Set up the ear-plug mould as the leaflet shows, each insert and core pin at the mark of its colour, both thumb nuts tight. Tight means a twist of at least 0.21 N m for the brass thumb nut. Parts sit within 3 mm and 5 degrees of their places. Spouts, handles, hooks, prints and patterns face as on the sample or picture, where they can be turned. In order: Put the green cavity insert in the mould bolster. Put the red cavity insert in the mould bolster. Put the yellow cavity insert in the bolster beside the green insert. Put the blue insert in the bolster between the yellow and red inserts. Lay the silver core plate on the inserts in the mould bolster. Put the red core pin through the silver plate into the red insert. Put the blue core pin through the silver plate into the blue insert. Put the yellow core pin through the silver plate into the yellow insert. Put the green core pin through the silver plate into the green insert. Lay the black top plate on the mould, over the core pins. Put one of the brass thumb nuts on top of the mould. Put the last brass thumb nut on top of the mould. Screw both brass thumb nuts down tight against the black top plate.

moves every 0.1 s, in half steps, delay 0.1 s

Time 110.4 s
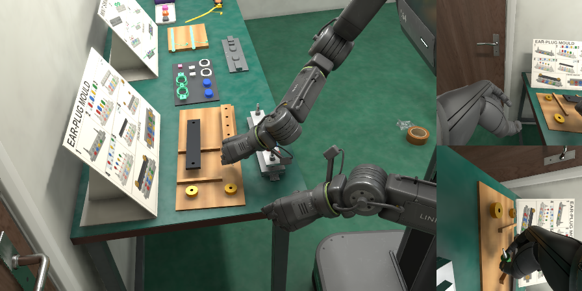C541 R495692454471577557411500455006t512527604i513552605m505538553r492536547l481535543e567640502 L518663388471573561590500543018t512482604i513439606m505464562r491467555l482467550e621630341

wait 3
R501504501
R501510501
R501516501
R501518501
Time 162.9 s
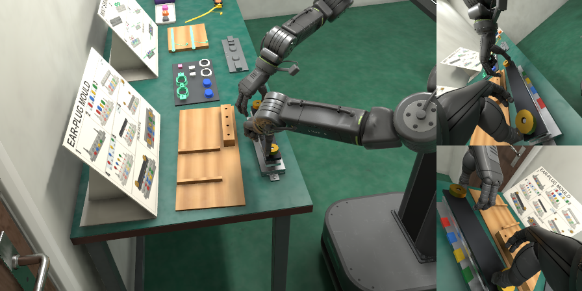C541 R512681493500600501413500450044t518509605i520566606m506565606r491534555l482533550e579635564 L517681457500600500533500405045t508492604i520435605m505434606r491466555l482467550e584622398

R481498526500480500500t493508499 L526500525500484500500t507490500
R491498533499480501500t491503499 L534500514500484500500t510494500
R505498535499480501500t491497500 L537500499500484500500t510500501
R518500531500480500500t492493501 L532500484500484500500t509505501
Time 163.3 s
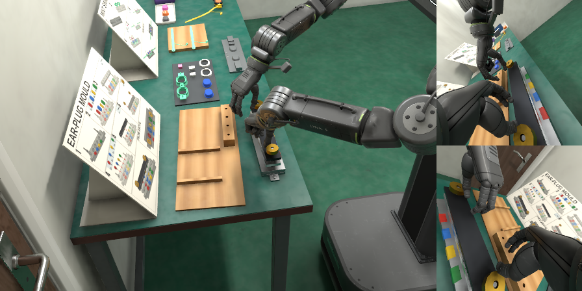C541 R508681496500600500420500441029t514524603i520566606m506565606r491534555l482533550e577632568 L519681460500600500541500409029t510476603i520435605m505434606r491466555l482467550e588624396

R529502522500480500500t495490501 L522500474500484500500t506509502
R536502509500480500500t498487502 L509502464500484500500t503511501
R540502496500480500500t502487501 L496502463500484500500t499513501
R536500482500480500500t505490501 L484502465500484500500t495513501
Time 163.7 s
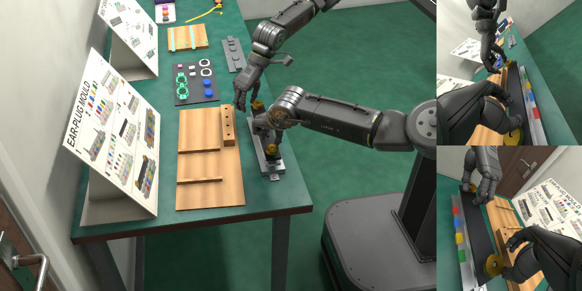C541 R512681500499600500427500432037t505515604i520566606m506565606r491534555l482533550e578630573 L523681457500600500549500413032t522479604i520435605m505434606r491466555l482467550e591624392

R528500474501480499500t507495501 L474502472500484500500t493512501
R515500467501480499500t506499501 L466500484500484500500t492508500
R502500466501480499500t505502500 L463500498500484500500t491502500
R491500469500480500500t503504500 L468498513501486501500t490496500
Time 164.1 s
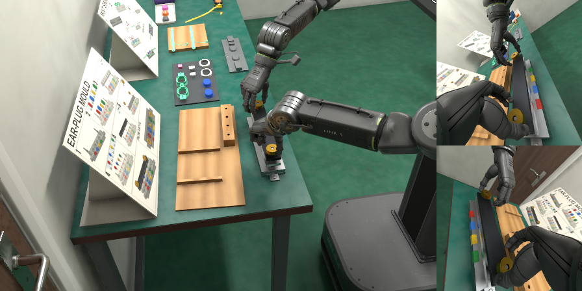C541 R517681495500600501436500423047t512505605i520566606m506565606r491534555l482533550e577630571 L519681453500600500557500418050t518497604i520435605m505434606r491466555l482467550e590624393

R484498476499480501500t501507500 L478498523500486503500t492491500
R476498488499482501500t499509500 L491498530499486501500t496489500
R473498499500482500500t496511500 L503500531499484501500t501489500
R472498512500480500500t493511499 L513500529500484500500t505489500
